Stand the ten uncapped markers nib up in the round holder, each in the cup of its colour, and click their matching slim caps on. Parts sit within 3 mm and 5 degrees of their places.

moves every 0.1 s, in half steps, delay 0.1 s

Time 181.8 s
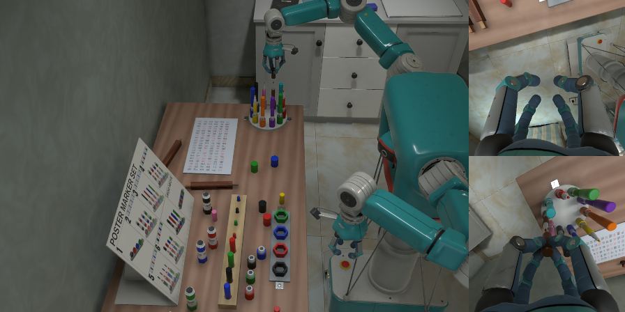C543 R529765658501600499404501470011t500489622i512500622m500513623r488500622e600703665 L562755435500600500455500589031t500522623i522500623m500478623r478500623e619711392

hold
hold
hold
R502508500500500502500
R504520501
R505530503500500502500
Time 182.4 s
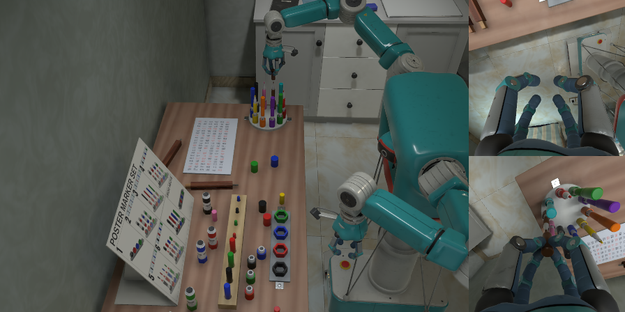C543 R529767658501600500404500470011t500489622i512500622m500513623r488500622e600703665 L562755435500600500455500589031t500522623i522500623m500478623r478500623e619711392

R500534502
R500536500
R502534498
R502526500
R502516500
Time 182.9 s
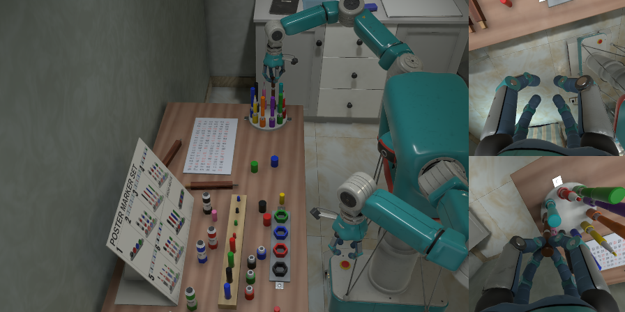C543 R529776659500600500404500470011t500489622i512500622m500513623r488500622e600707666 L562755435500600500455500589031t500522623i522500623m500478623r478500623e619711392

R500512500
R500512500
R502518502
R502524502
R503528504
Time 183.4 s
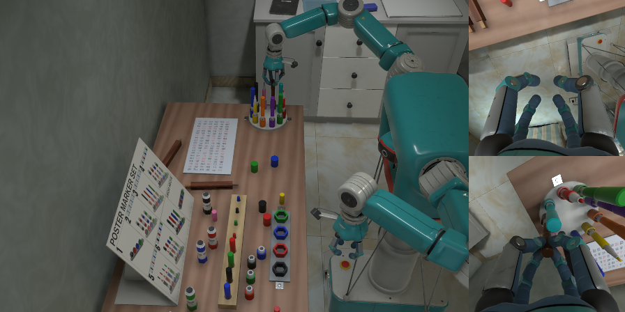C543 R529779658499600500404499470010t500489622i512500622m500513622r488500622e599708666 L563755435500600500455500589031t500522623i522500623m500478623r478500623e619711392

R503534504e493504497
hold
hold
hold
hold
